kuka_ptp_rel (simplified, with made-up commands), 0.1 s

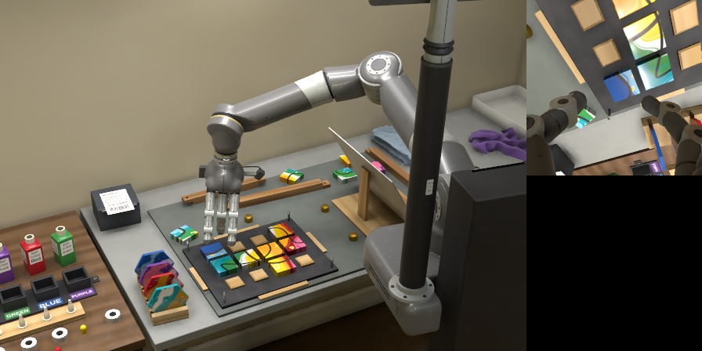R joints 1 70 66 87 -88 75 -108, 552 405 132, 1 8 -100, -96 28 1, 68, tips 0 -47 176, 30 124 157, 0 45 178, -30 125 157. Torso joints 836. Base. Camera -1204 769 1363, 82 -22 -52, -27 -96 -1

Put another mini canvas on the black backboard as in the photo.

PTP_REL {A1 -2.53, A2 0.87, A3 -1.14, A4 -4.09, A5 -0.34, A6 -0.78, A7 8.14}
GRIP(67.9)
